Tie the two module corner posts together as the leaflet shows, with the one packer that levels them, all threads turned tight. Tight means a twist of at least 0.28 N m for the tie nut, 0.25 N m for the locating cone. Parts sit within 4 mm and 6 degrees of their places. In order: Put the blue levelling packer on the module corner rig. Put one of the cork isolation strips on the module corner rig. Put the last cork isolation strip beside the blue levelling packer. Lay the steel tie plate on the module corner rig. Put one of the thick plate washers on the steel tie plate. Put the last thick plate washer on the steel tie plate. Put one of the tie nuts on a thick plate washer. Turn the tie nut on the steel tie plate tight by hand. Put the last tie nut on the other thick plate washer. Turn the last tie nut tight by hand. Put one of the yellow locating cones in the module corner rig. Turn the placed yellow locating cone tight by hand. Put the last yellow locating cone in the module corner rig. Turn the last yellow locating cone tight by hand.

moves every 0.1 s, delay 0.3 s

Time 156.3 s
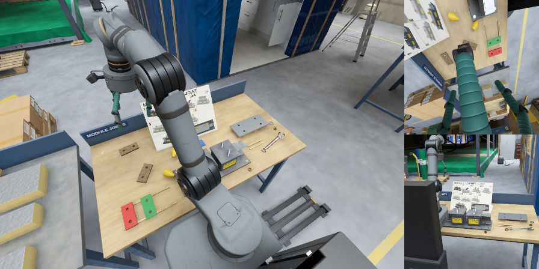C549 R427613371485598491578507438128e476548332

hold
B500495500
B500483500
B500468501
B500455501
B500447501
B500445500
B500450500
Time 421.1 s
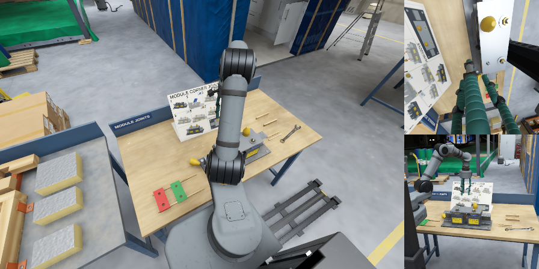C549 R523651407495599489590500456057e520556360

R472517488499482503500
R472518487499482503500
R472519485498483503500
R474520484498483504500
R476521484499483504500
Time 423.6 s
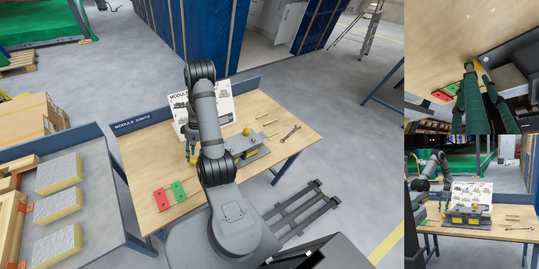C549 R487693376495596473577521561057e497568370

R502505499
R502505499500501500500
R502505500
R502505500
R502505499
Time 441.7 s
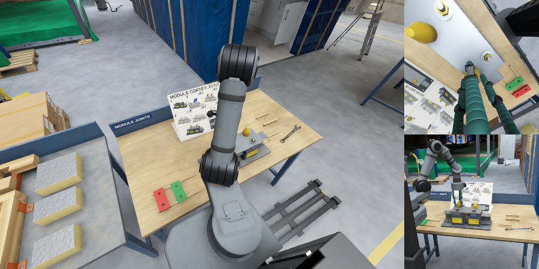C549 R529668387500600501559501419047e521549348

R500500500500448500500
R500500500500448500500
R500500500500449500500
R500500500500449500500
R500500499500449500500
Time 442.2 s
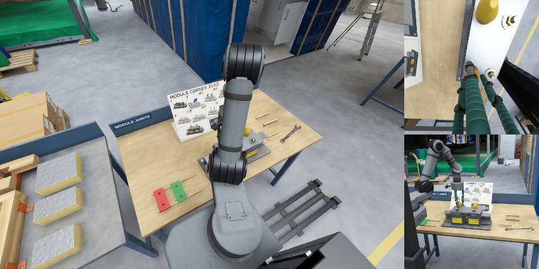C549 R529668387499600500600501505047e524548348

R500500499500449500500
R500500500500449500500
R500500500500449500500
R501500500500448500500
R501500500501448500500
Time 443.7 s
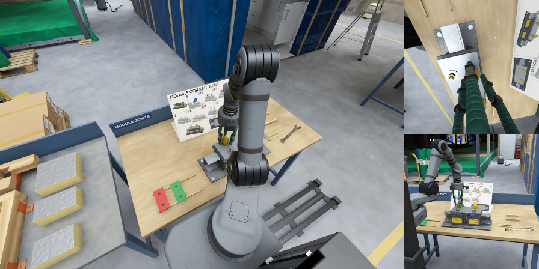C549 R529668387500600499415500553047e531549348

R500500500500553500500
R500500500500554500500
R500500500499554501500
R500500500499554501500
R500500500500554501500
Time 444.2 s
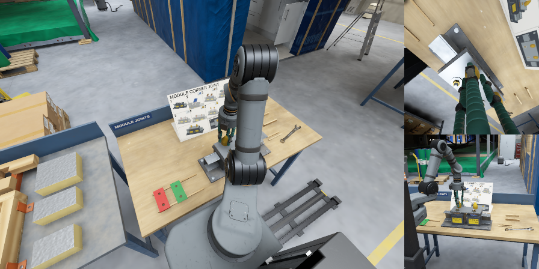C549 R529668387499600500455500589039e530549348

R500500500500554501500
R500500500500554501500
R500500500500554501500
R500500500500554501500
R500500500500553501500
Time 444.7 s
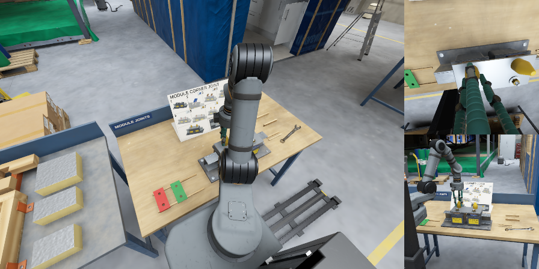C549 R529668387499600500554500584039e527548348

R500500500500553502500
R500500500501554502500
R500500500501554501500
R500500500501554501500
R500500500501554501500
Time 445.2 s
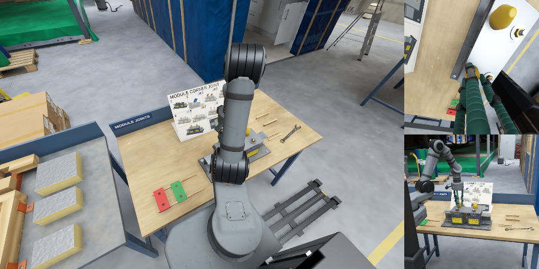C549 R529668387500600500600500498039e524548348

R500500500501553501500
R500500500501553501500
R500500500501554501500
R500500500501554501500
R500500500501554501500
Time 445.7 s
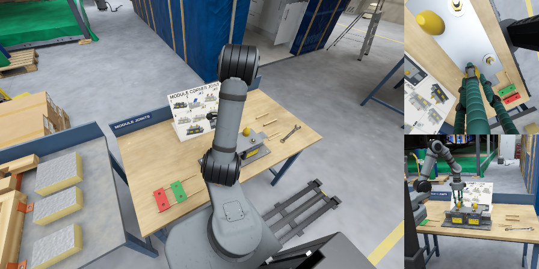C549 R529668387500600500550500413039e520549348

R500500500501554501500
R500500500501553501500
R500500500501553501500
R500500500501554500500
R500500500501554500500
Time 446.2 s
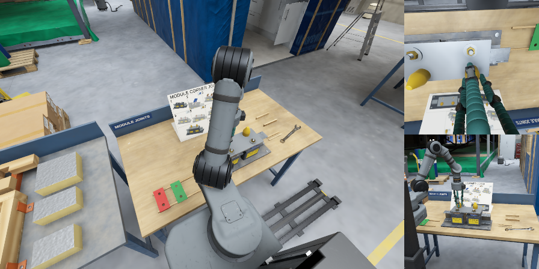C549 R529668386501600499452500412039e517550348

R500500500501550500500
R500500500501531500500
hold
hold
hold
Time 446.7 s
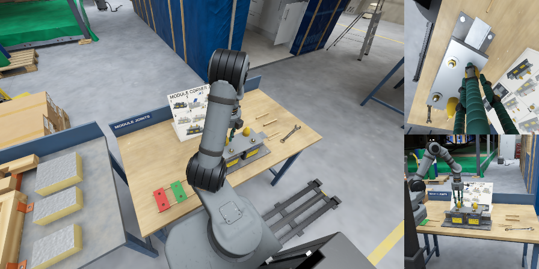C549 R529668386500600499400500494039e515552348

R500500500501477500510
R500500500501455500508e506495500
R500500500501447500500
R501500500501446500500
R500500500501446500500
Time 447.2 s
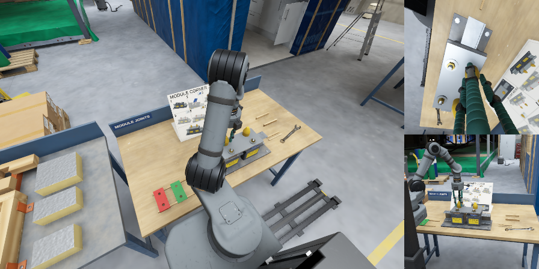C549 R529668387500600499402500479042e516551348

R499500500500447500500
R500500500500447500500
R500500500500446500500
R500500500500446500500
R500500500500447500500
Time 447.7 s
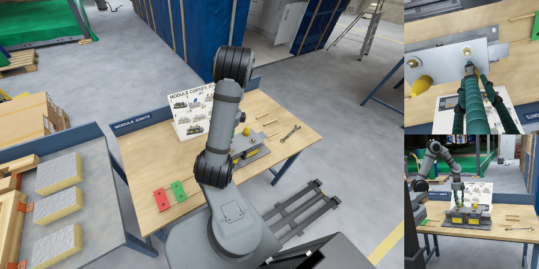C549 R529668387500600500457500410047e518550348

R500500500500447500500
R500500500500446500500
R500500500500447500500
R500500500500447500500
R500500500500446500500
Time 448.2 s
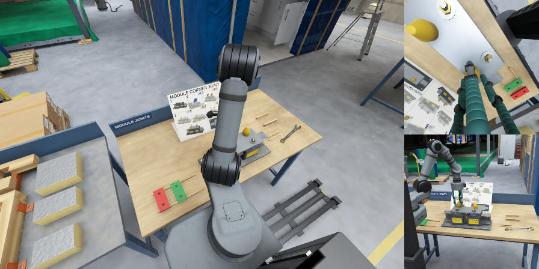C549 R529668387500600501555501416047e521549348

R500500500500447500500
R500500500500447500500
R500500500500446500500
R500500500500447500500
R500500500500447500500
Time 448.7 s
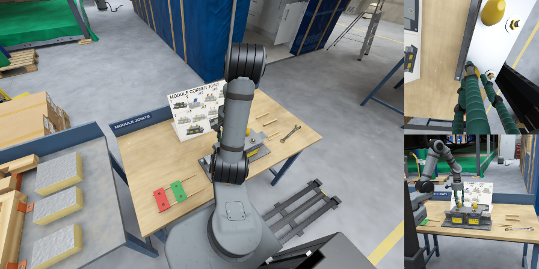C549 R529668387499600500600501503047e524548348

R500501500500446500500
R500501500500446500500
R500500500500447500500
R500499500501447500500
R500500500501447500500
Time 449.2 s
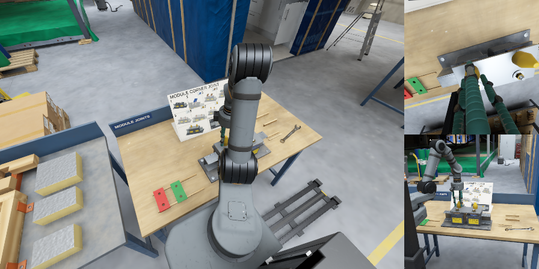C549 R529668387499600500549501587047e528548348

R500500500500447499500
R500500500500446499500
R500500500500450500500
R501500500500469500500
hold
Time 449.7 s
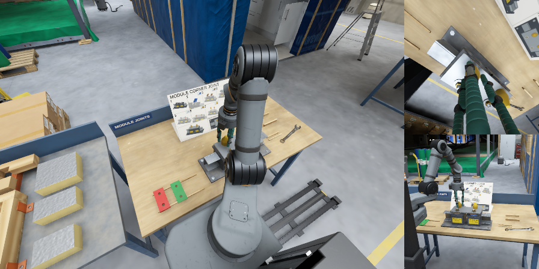C549 R529668387500600499452500588047e531549348

hold
hold
R500500500500523501483
R500500500500545501500
R499500500500553500500
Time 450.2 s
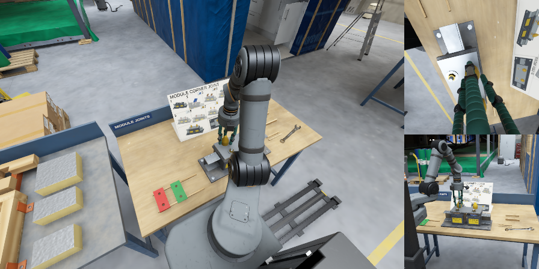C549 R529668387500600499416500555047e532549348

R499500500500554500500
R500500500500554500500
R500500500500553501500
R500500500500553501500
R500500500500554501500
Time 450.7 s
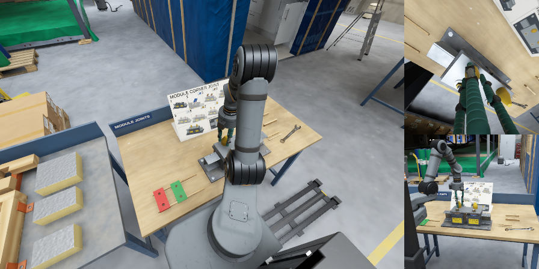C549 R529668387500600500476500597039e530549348

R500500500500554501500
R500500500500553501500
R500500500500553502500
R500500500500554502500
R500500500500554501500
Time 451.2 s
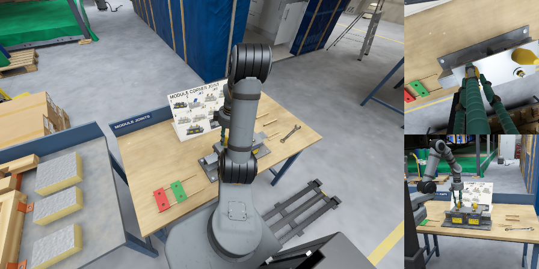C549 R529668387500600500577500564039e526548348

R500500500501553501500
R500500500501553501500
R500500500501553501500
R500500500501554501500
R500500500501554501500
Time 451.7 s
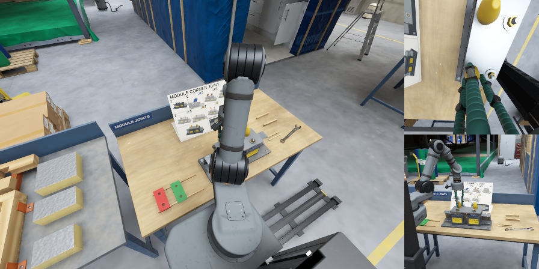C549 R529668387500600500597500477039e523549348

R500500500501553501500
R500500500501553501500
R500500500501553501500
R500500500501553501500
R500500500501554501500
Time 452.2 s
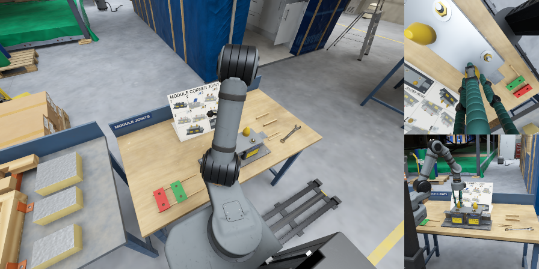C549 R529668386500600500522500402039e519549348

R500500500501554501500
R500500500501553501500
R500500500501553501500
R500500500501553501500
R500500500501550501500
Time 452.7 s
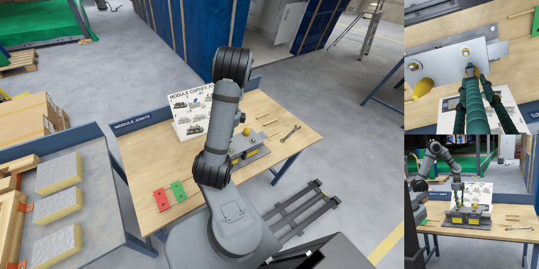C549 R529668386501600500435500424039e517551348

R500500500501531501500
hold
hold
R500500500501500500500
hold
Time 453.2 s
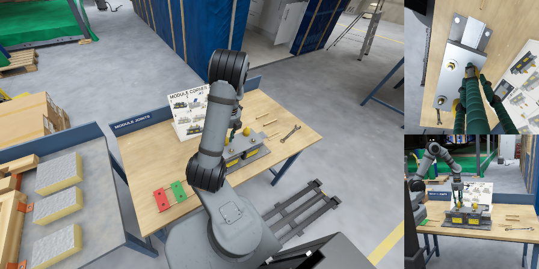C549 R529668386501600499400501501039e515552348

hold
R500500500501477500510
R500500500501455500508
R500500500501447500500
R500500500500446500500
R500500500500446500500
R500500500500447500500
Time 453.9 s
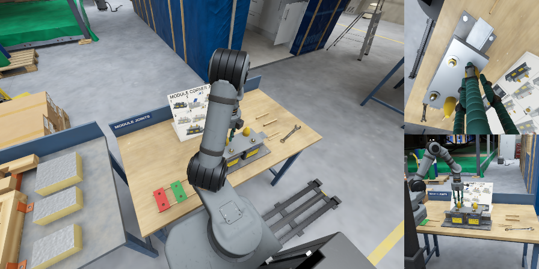C549 R529668386500600500409500459047e516551348

R500500500500447500500
R500500500500446500500
R500500500500446500500
R500500500500447500500
R500500500500447500500e510497501
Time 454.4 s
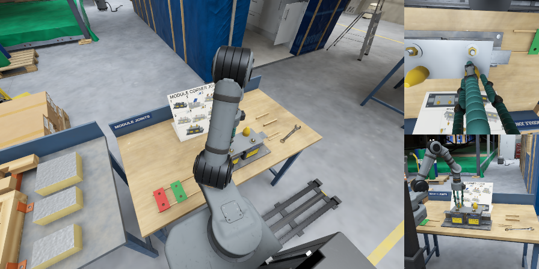C549 R529668387500600500477500403047e518550348

R500500500500446500500
R501500500500447500500
R500500500500447500500
R499500500500447500500
R500500500500447500500
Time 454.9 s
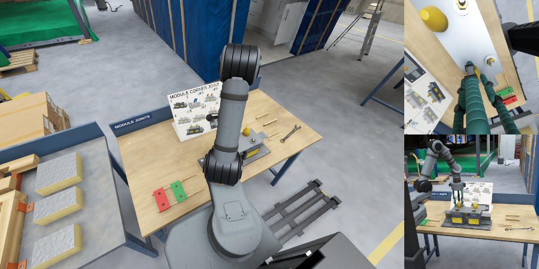C549 R529669386500600500572500430047e521549348

R500500500500446500500
R500500500500446500500
R500500500500447500500
R500500500500447500500
R500500500500446500500
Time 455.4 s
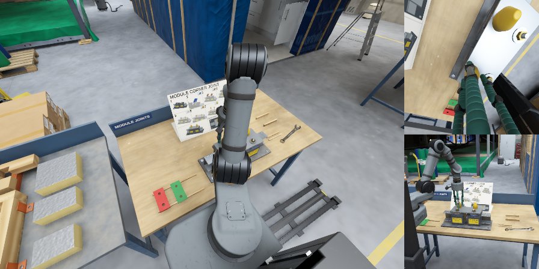C549 R529668386500600501597500524047e525548348

R500500500500447500500
R500500500500447500500
R500500500500447499500
R500500500500447499500
R500500500500446500500
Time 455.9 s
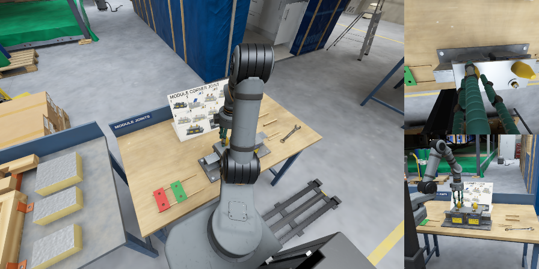C549 R529668387499600500529500596047e529549348

R500500500500446500500
R500500500500450500500
R500500500500470500500
R500500500500490500500
hold
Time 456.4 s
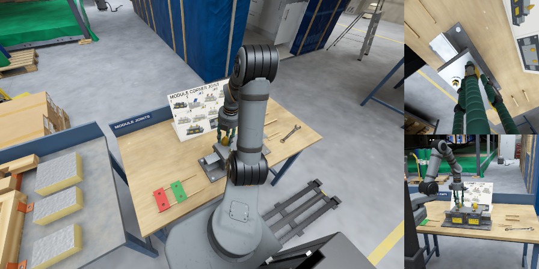C549 R529668386500600499434500575047e531549348

hold
R500500500500523500483
R500500500500545501500
R500501500500553501500
R500501500500554500500
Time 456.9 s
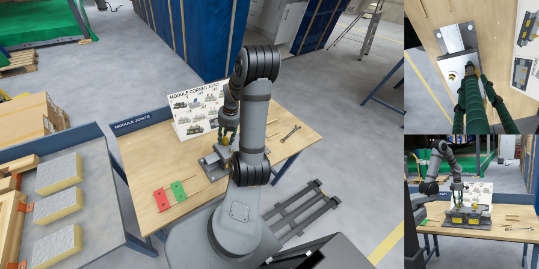C549 R529668386500600499416500554047e532549348

R500500500499554500500
R500500500499554501500
R500500500500553501500
R500500500500553500500
R500500500500554501500
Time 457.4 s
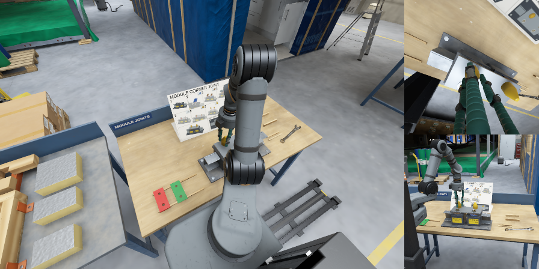C549 R529668387499600500495500600039e530549348

R500500500500554501500
R500500500500553501500
R500500500500554501500
R500500500500554501500
R500500500500553501500
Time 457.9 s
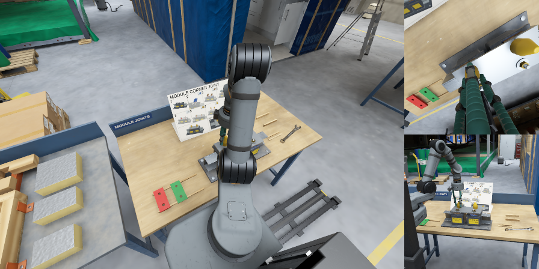C549 R529669387500600500583500556039e527548348

R500500500501553501500
R500500500501554501500
R500500500501554501500
R500500500501553501500
R500500500501553501500
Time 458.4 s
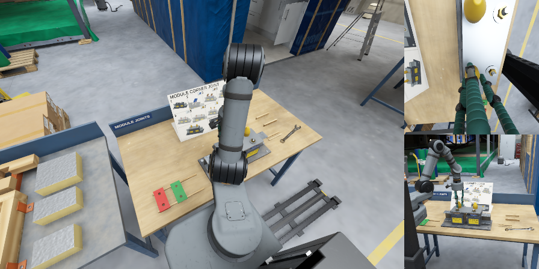C549 R529669386500600500591500459039e523549349

R500500500501554501500
R500500500501554501500
R500500500501553501500
R500500500500498500500
hold
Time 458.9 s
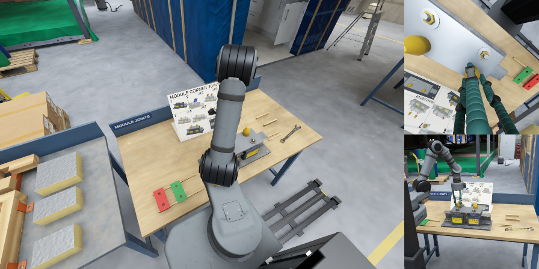C549 R529669386501600500503500400039e519550348

hold
hold
hold
R500500500500508500500
R500500500500517500500
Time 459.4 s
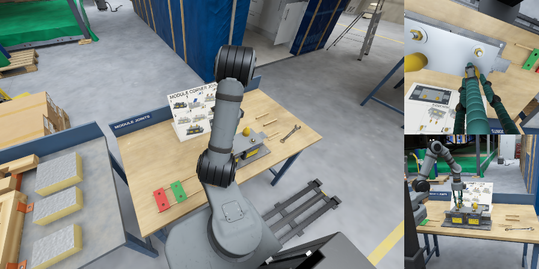C549 R529669387500600500493500400039e519550349

R500500500500516500500
hold
hold
R500500500500502500510
R500500500500502500509
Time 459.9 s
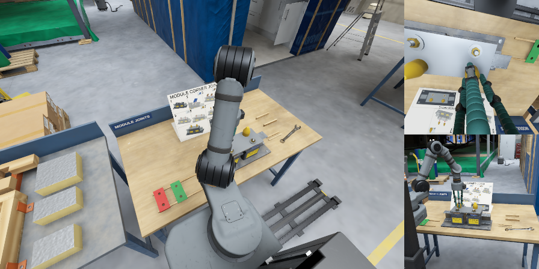C549 R529669387501600500479500402039e518550349

hold
hold
hold
hold
hold
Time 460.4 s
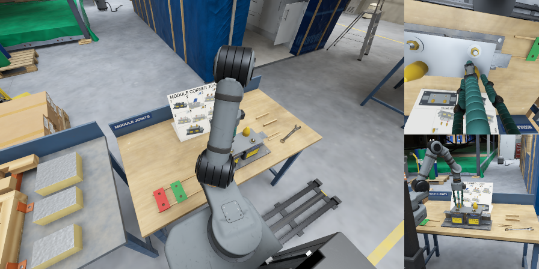C549 R529669387501600500477500403049e518550349

hold
hold
R500485500500500500540
R500468499500500500540
R502456496500500500540
R504452492500500500540
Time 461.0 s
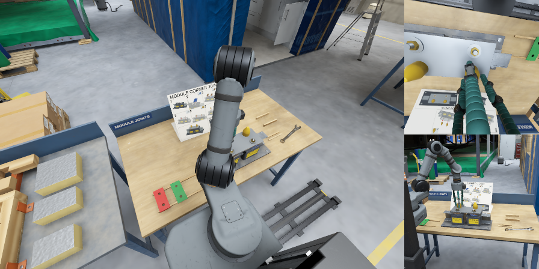C549 R529669387501600500477500403048e518550349

R507454487500500500540
R510458482499500500540
R510465481499500500540
R509472484499500500540
R507480488498500500534
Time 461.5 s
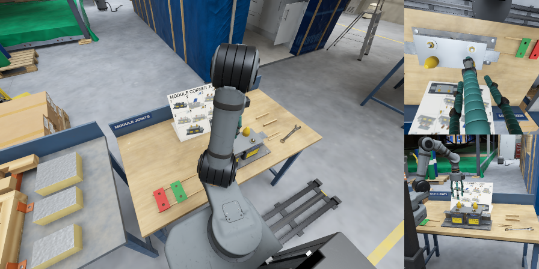C549 R531644382501600501476501403080e515542329

R504486492
R503493496
hold
R500500500
hold
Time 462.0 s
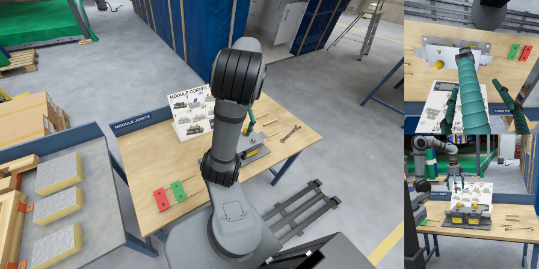C549 R534632376501600500477500403120e515541321

hold
hold
hold
hold
hold
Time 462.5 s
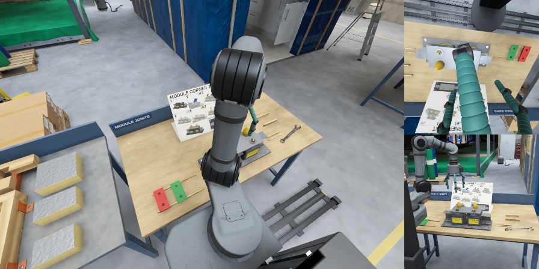C549 R535631375501600500477500403128e515541322

hold
hold
hold
hold
hold
